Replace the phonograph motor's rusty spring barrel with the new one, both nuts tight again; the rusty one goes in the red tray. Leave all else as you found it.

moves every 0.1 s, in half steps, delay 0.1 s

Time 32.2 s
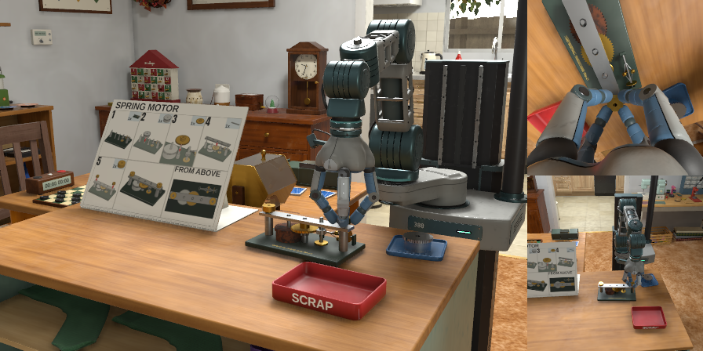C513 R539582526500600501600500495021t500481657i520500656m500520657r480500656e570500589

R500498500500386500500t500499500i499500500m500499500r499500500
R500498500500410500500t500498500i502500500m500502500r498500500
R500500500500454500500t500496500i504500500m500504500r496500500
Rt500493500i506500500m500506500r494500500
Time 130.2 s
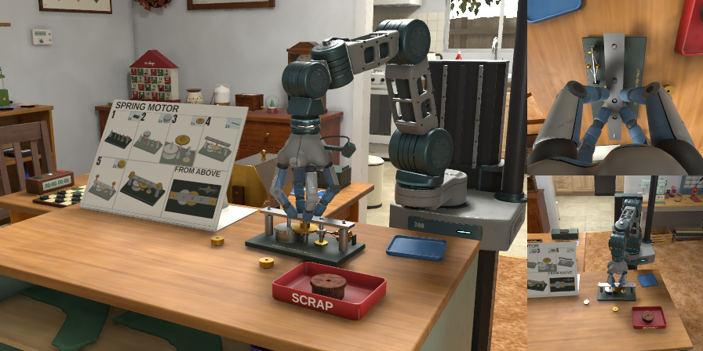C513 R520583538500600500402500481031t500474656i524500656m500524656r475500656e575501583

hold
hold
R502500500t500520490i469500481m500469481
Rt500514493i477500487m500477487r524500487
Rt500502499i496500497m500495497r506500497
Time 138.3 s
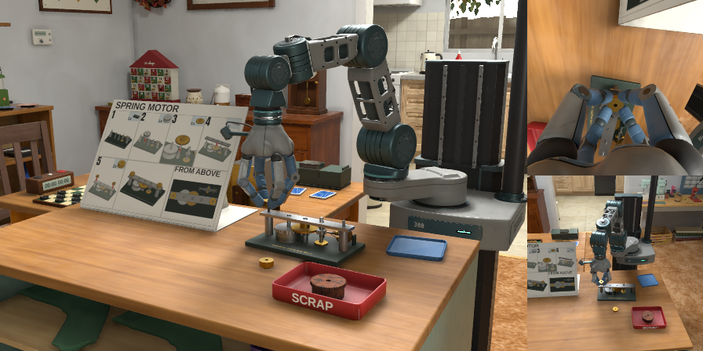C513 R502581551500600500593500537021t500481656i520500657m500522657r479500657e555503598

hold
hold
R500500500500546500500
R500502500500592500500t500516492i472501483m499471483r528501483
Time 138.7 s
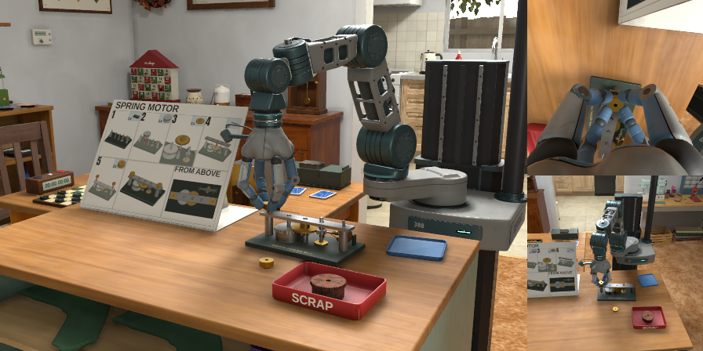C513 R502582551500600500593500537021t500481656i520500657m500522657r479500657e554503598

R502502500500614500500
R502500498500614500500
R502500498500614500500
R502500498500614500500
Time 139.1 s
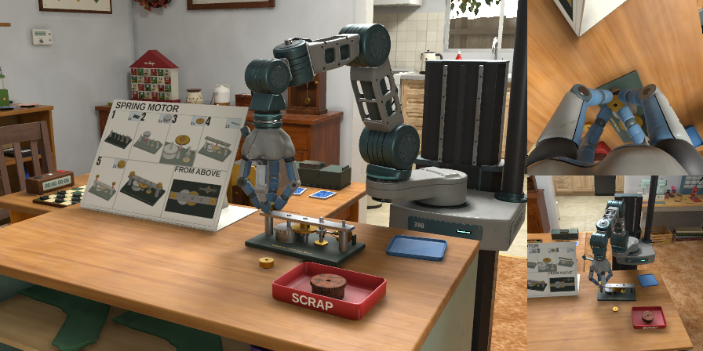C513 R502582551500600500594500465021t500481656i520500657m500521657r480500657e556502596

R500500498500616500500
R500500498500616500500
R500500498502614500500
R500500498502614500500
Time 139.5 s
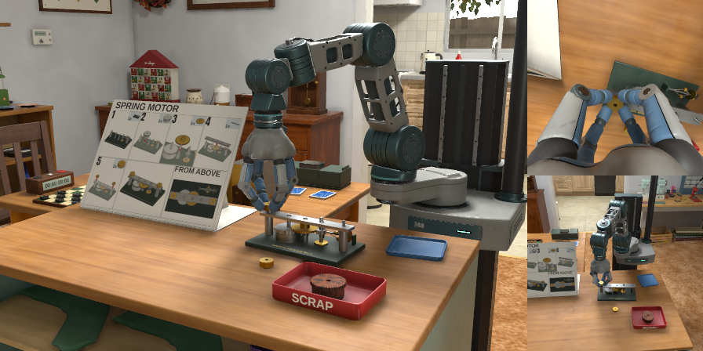C513 R502582551500600500537500407021t500481656i520500657m500521656r480500657e558502594

R498500498500614500500
R498500498500614500500
R498500498500614500500
R498500498500614500500
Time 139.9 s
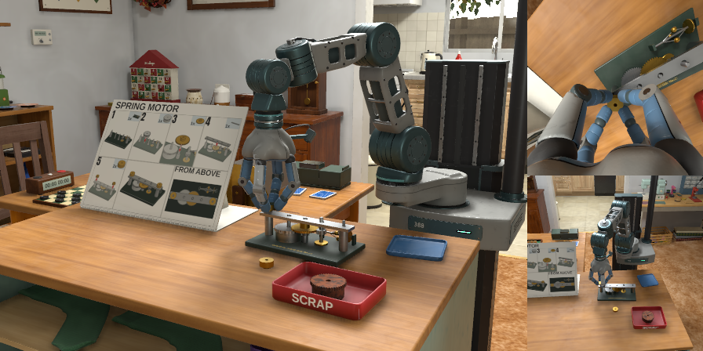C513 R502582551500600500456500410021t500481656i520500657m500521656r480500657e560502591

R498500500500614500500
R498500500500616500500
R498498500500616500500
R498498500500614500500i472501483m499472483r528501483
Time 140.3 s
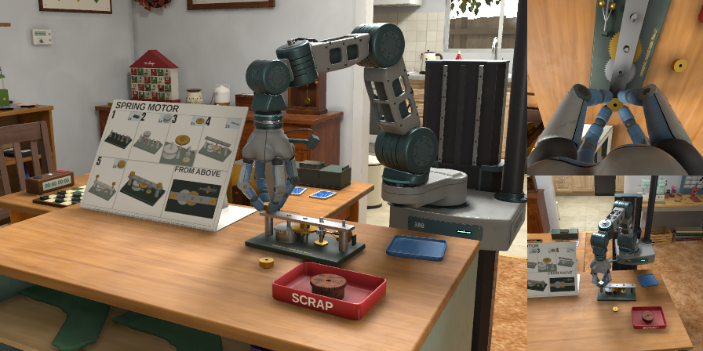C513 R502582551501600500404501472021t500481656i520500657m500521656r480500657e562502588

R500500500500614500500
R500500500500614500500
R500498500500614500500
R500498502500614500500i472501483m499472483r528501483
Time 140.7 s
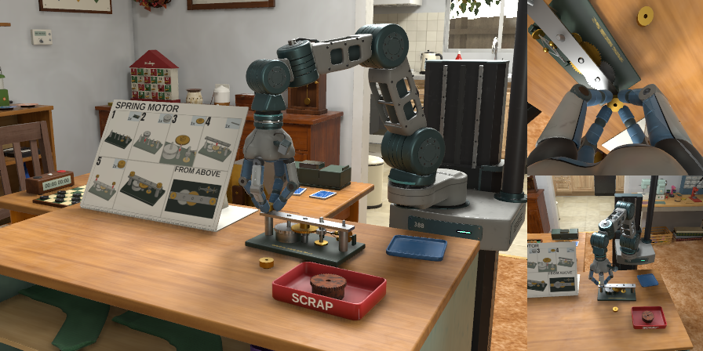C513 R502582551500600500415501552021t500481656i520500657m500521656r480500657e564503586

R500500502500616500500i472501483m499472483r528501483
R500498502500616500500i472501483m499472483r528501483
R500498502500614500500i472501483m499472483r528501483
R502500500500614500500t500512494i478501488m499478488r522501488
